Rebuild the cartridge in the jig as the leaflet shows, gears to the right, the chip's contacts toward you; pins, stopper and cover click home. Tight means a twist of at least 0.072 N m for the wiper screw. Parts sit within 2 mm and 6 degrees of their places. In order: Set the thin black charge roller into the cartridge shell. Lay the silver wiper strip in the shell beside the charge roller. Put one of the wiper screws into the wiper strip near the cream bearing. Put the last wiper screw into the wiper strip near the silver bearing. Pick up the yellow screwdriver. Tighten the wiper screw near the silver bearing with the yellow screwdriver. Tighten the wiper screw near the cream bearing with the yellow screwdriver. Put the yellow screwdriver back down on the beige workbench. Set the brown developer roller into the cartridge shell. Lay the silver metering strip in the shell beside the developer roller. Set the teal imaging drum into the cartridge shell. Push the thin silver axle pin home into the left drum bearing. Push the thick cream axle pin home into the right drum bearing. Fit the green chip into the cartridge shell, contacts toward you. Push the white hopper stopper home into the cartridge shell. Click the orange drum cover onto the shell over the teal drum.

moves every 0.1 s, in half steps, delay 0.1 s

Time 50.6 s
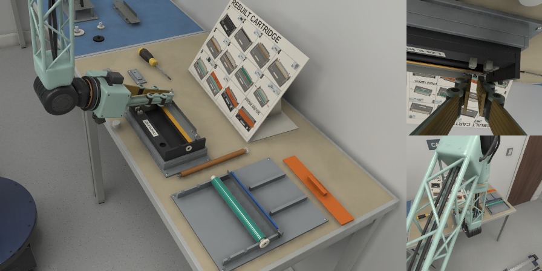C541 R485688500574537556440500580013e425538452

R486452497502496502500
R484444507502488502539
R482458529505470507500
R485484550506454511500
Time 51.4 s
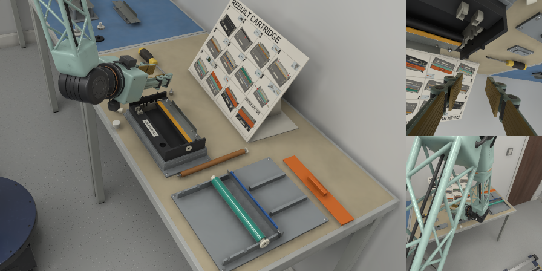C541 R479677514537542583412488546052e415528454

R478502583482436519500
R480502584476436515500
R483504580471442510500
R481502578466446505500
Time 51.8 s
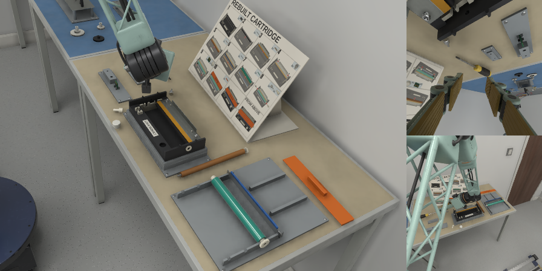C541 R474677532492556582402480504052e420529469

R481502578463452500500
R482502574464458494500
R482502572463460490500
R483502570465464484500
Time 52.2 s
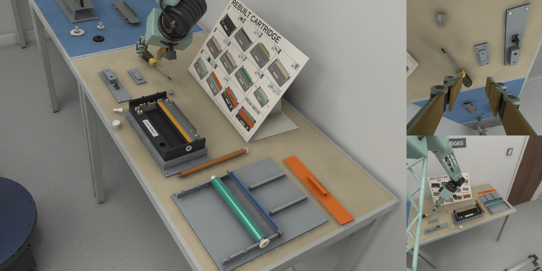C541 R470678548467575557406477475052e419527492

R483502570465466480500
R484500566466468476500
R485502568467470472500
R485502568468472467500
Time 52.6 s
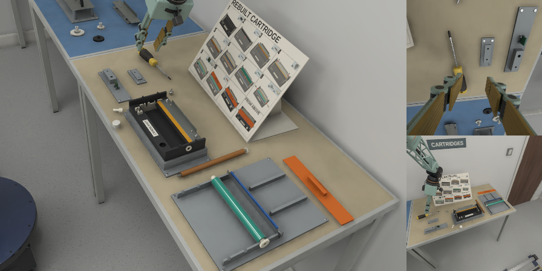C541 R467678562468591527412482457052e411523514

R487504571471474463500
R485518570476474460500
R486532565480476461500
R491540541489486473500
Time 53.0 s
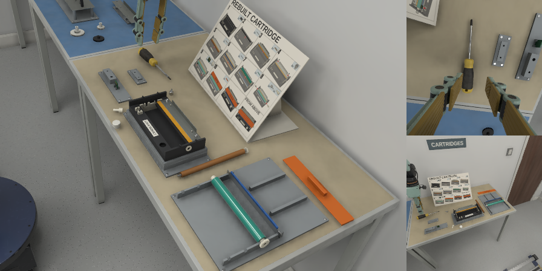C541 R464681577491600503419494442052e397517532

R496540518497494487500
R500526500
R498508500502500498500
R499500496
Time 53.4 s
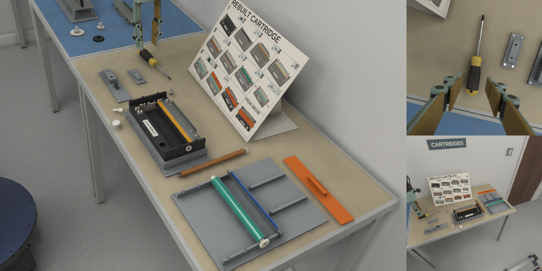C541 R463687581500600499421499438052e394518540

hold
hold
R500504500
R502524500
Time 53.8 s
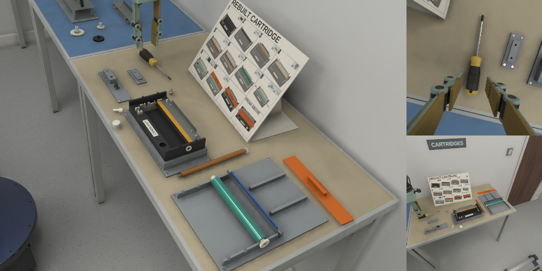C541 R463687581500600500421500439052e393517539

R502544500500502500500
R502550500
R500544500
R500538500
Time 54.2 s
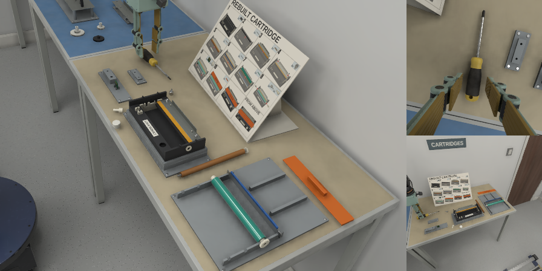C541 R464696581500600500421500439052e398521541

R500530500
R500516500
hold
hold
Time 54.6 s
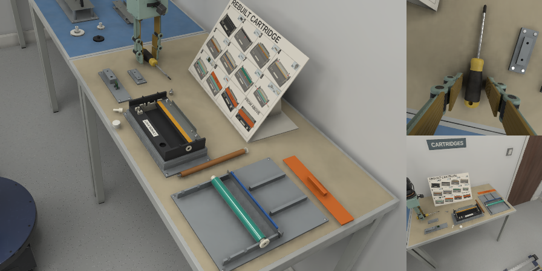C541 R464702581500600500421500439052e401524543

R500500500500500500477
hold
hold
hold
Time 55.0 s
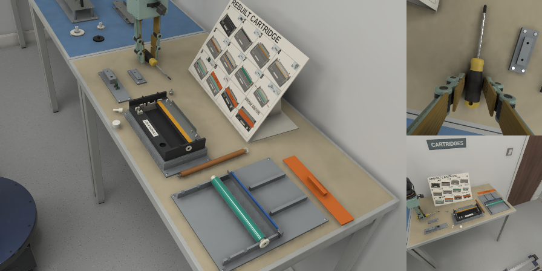C541 R464701581500600500421500439034e401524543

hold
hold
R500500500500500500496
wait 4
R500470500
R500440500
R498414498
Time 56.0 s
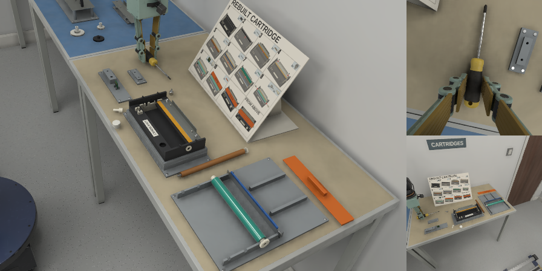C541 R464700581500600500421500439032e400523543

R500408498
R501400488503500505500
R502406474510502508500
R501428449519504514500
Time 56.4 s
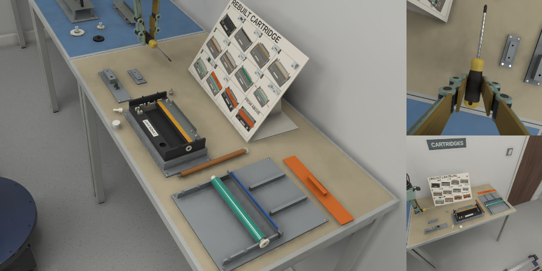C541 R464680580500600501421501439032e390514536

R503446431528504520500
R503462421532504523500
R501468418533504526500
R502474416531506525500
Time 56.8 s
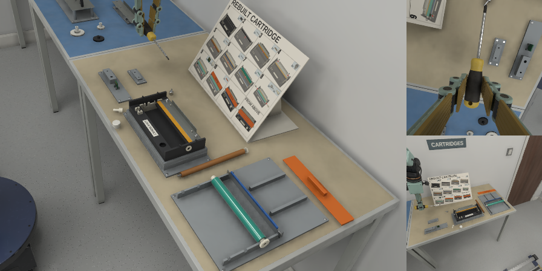C541 R464667567489598519419502442032e389508519

R504474415531506525500
R504474415531504525500
R502476415533504526500
R503488413534504524500
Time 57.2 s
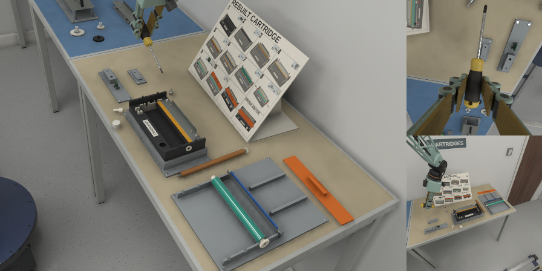C541 R464661549474587542416502445032e397511501

R504506413530504523500
R508530436521502517500
R507550467
R507558485
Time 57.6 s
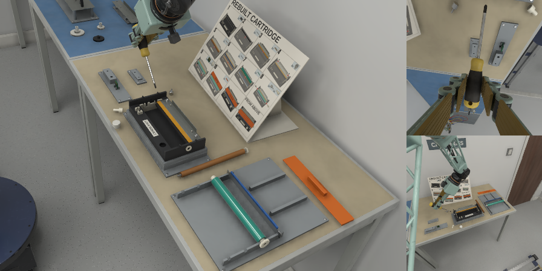C541 R465661533465571561414501449032e410519485

R504552489
R504532493498502500500
hold
hold
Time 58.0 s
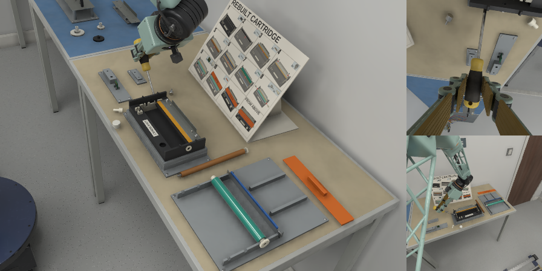C541 R466671530463570561414500448032e417525483

hold
R506494491493498496500
R512488480486498491500
R516478473477500485500
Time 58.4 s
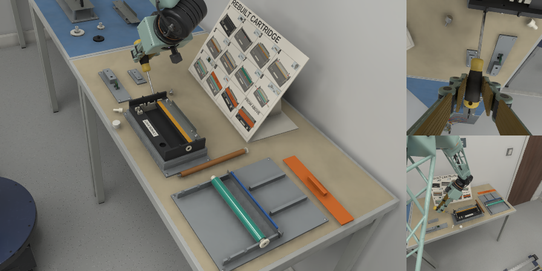C541 R467671530464572559414500448032e416524483

R519474469467500481505
R519470467464500478500
R519474467462500477500
R520478465463500480500
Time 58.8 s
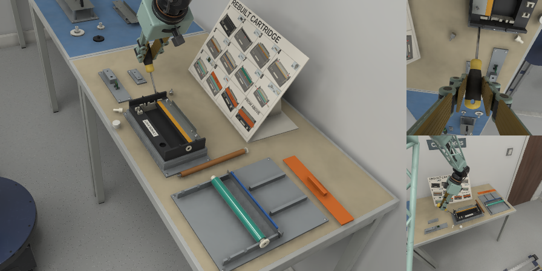C541 R471666523473586544414500448031e405515487

R522482466463500480500
R522486464464498478500
R522486464464498478500
R522492464464500478500
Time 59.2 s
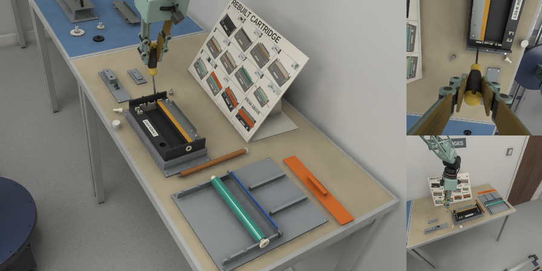C541 R475662516487597521414500448031e393508493

R521496468465500480500
R514496481476500487500
hold
R500500498
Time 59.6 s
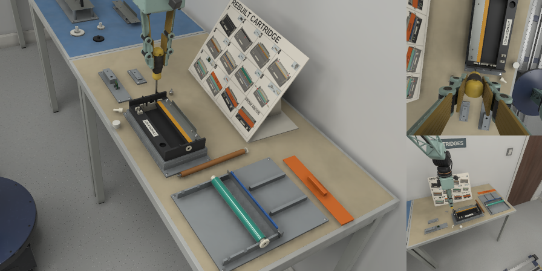C541 R479661509499600501414500448031e387504497

hold
hold
hold
R497482503500500500490
R496462507
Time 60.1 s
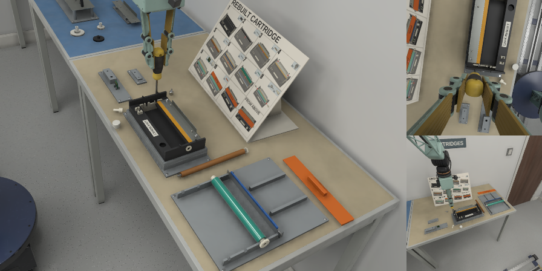C541 R479661509500600500414500448031e386504498

R497442505
R500434502500496500500
R500438498500478500500
R503456497500458500500
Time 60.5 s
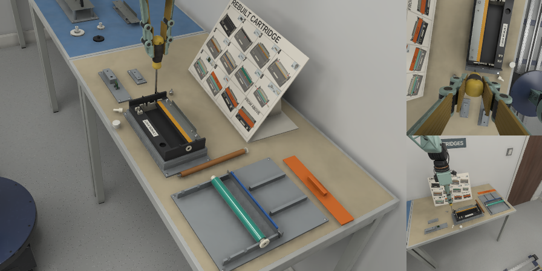C541 R479650510500600500415500447030e380501497

R505476497500438502500
R505488495500424502500
R505498495500420500500
R505498495500420500500
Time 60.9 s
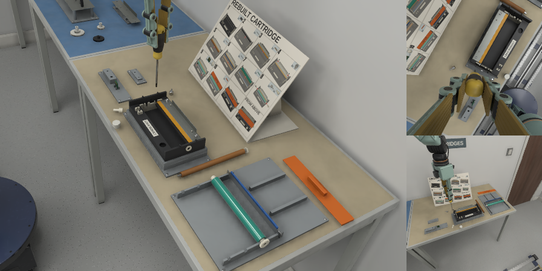C541 R479643509500600500445500417030e378500497

R505498495500420500500
R505500495500420500500
R505500495500420500500
R505500495500420500500
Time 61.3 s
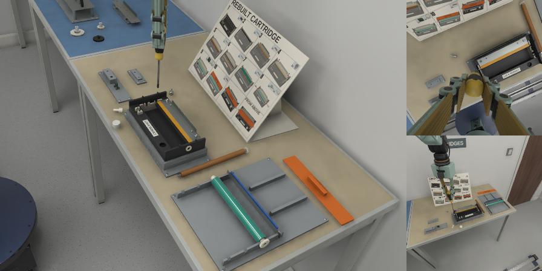C541 R480643508500600500502500400030e378500496

R505500495498420500500
R503500495500420498500
R503500495500420500500
R505500495500420500500
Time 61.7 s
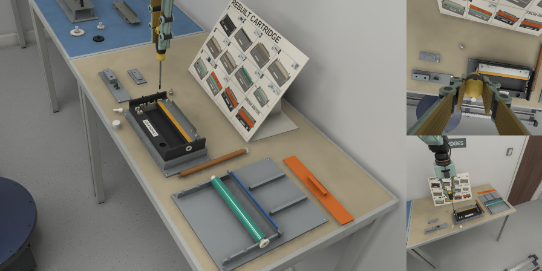C541 R481643507500600500559500419030e379500496

R507500495500420500500
R505500495500420500500
R503500495500420500500
R503502497500420500500
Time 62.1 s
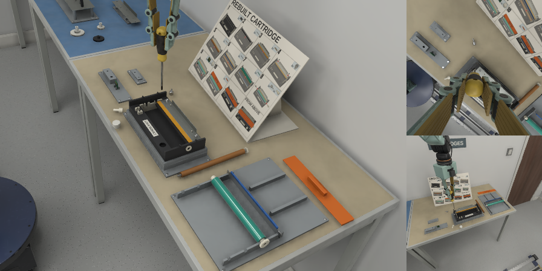C541 R483643506500600500594500467030e380501495

R503500495500420498500
R505500495500420498500
R505500495498420500500
R505502495498418500500
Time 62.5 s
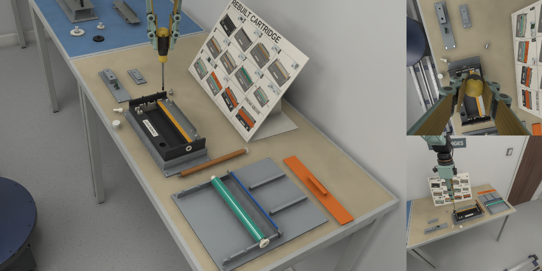C541 R483643505500600501596499526030e381501495

R505502495500418500500
R505500495500420500500
R505502497500422500500
R503504495500422500500
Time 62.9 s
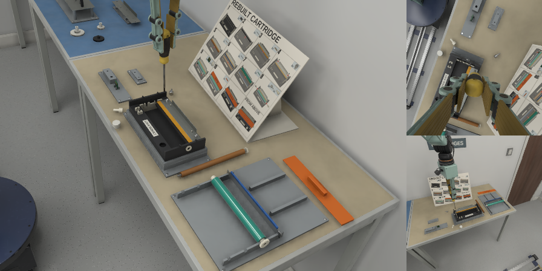C541 R485644504500600500564500577030e382501495

R505508495500426500500
R503514497500446500500
R502518498500468500500
R500512498
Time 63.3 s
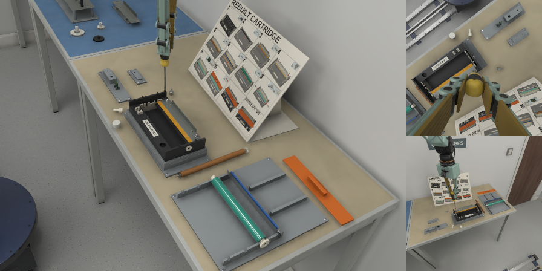C541 R485646503499600500518500598030e384502494

hold
hold
R500498500500498500500
hold
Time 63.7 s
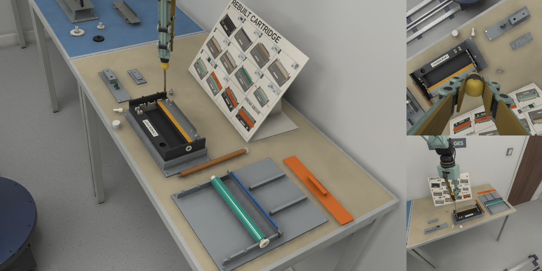C541 R485647503500600500512500599030e384503494

R500500500
R500500500500504500500
R502500500500526500500
R502502500500550500500
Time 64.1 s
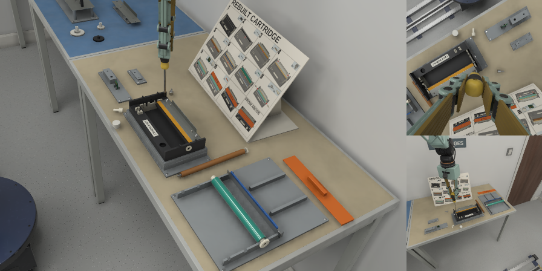C541 R485647503500600500512500599030e384503494

R502504498500566500500
R502502498498574500500
R502502498498578500500
R504502501500580500500
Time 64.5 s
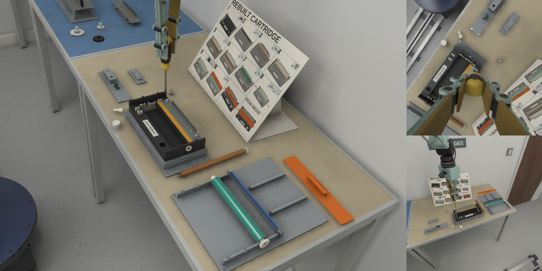C541 R486648503500600500555500584030e385503494

R504504499500580500500
R502504498500574500500
R502506498500556500500
R500508500500534500500
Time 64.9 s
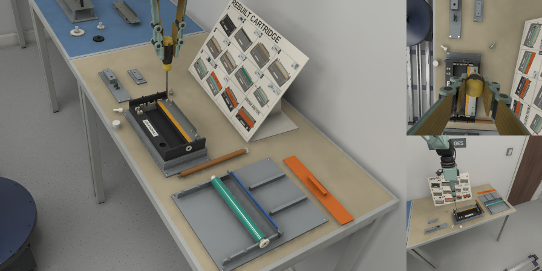C541 R487649503500600500592500539030e386503494

R500512500500516500500
R500514500
hold
hold
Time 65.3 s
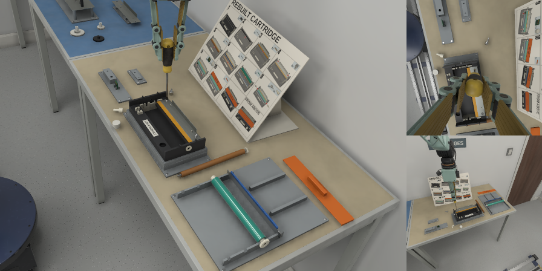C541 R487650503500600500597500524030e386504494

R500508500500532500500
R500508502500566500500
R500506502500580500500
R502506502500582500500
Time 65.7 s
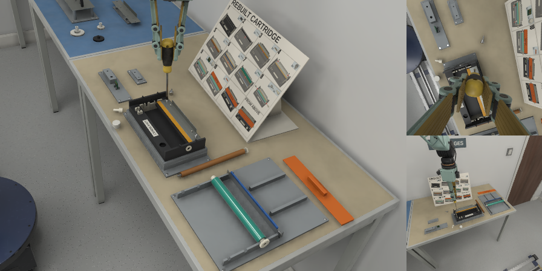C541 R487650503500600500600500500030e386504494

R502506500500582500500
R502506500500582500500
R502506500500580500500
R500506500500580500500
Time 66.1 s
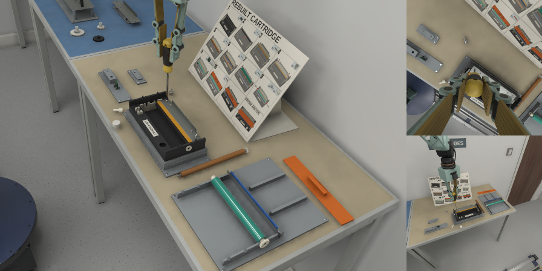C541 R487650503500600500582500442030e387504495

R502506500500582500500
R502506500500582500500
R502506500500580500500
R502506500500582500500
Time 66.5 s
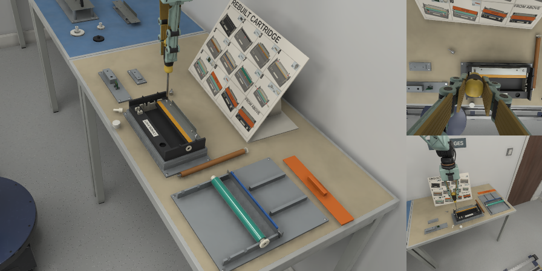C541 R487650503500600500534500406030e387504495

R500508500500582500500
R502508500500582500500
R502508498500582500500
R502508498502580500500
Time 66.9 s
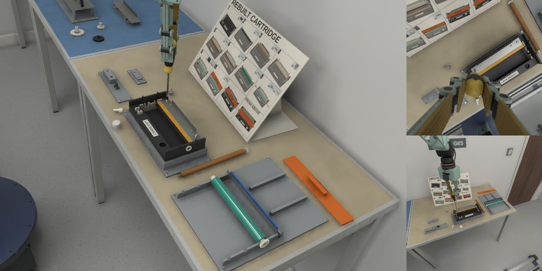C541 R488650503501600500474500404030e387504495

R500508498502580500500
R500508500500582500500
R500508500500582500500
R500508498502582500500
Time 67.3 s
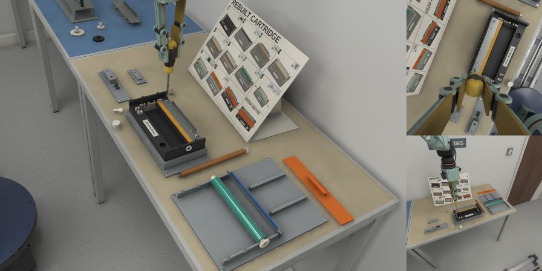C541 R488650503500600500423500436030e387504495

R500508498502582500500
R500508498502580500500
R500508500500580500500
R498508500500582500500
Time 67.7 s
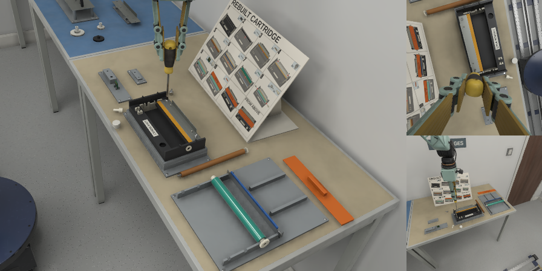C541 R488650502500600500400500491030e387504494

R498508500502582500500
R498508498502582500500
R498508498502580500500
R500508500500580500500
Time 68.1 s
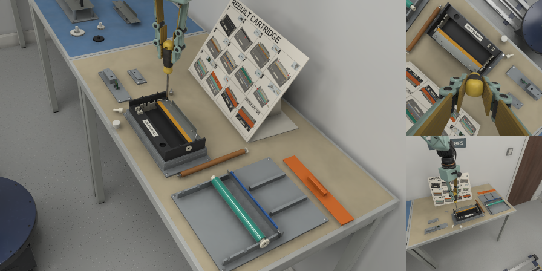C541 R488650502500600500413500550030e387504494

R500508500500582500500
R498508500500582500500
R498508500500570498500
R498508500500542498500
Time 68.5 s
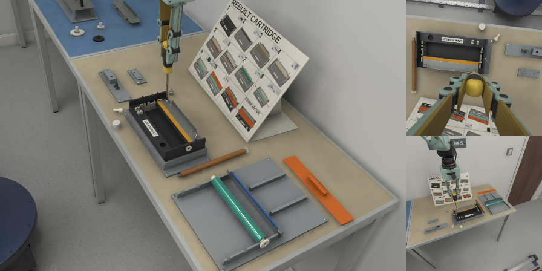C541 R488650502500600500458500591030e387504494

hold
R502508500
hold
R500506500
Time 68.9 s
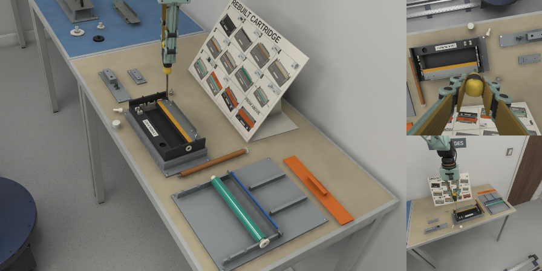C541 R487650502500600500475500597030e387504494

R500498500500496500500
R500492500500486500500
R502492500500456500500
R502496500500430500500
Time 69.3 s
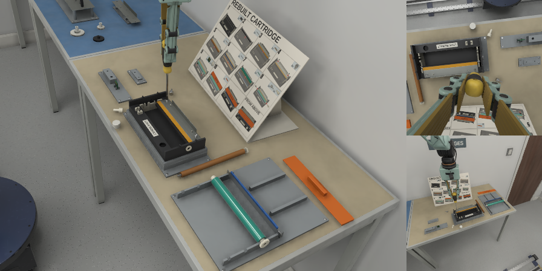C541 R487649502500600500467500594030e387504494

R502500500500420500500
R502500500500420500500
R502500500500420500500
R502500502500420500500
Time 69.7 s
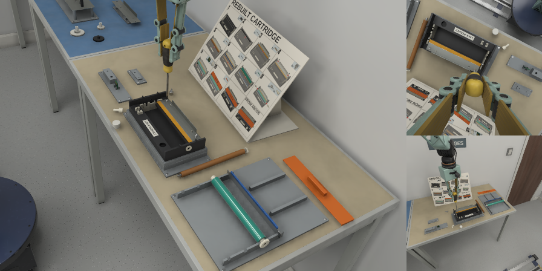C541 R488649502500600500420500560030e387504494

R500498502500420500500
R500498502500420500500
R500500502500418500500
R502500502500418500500
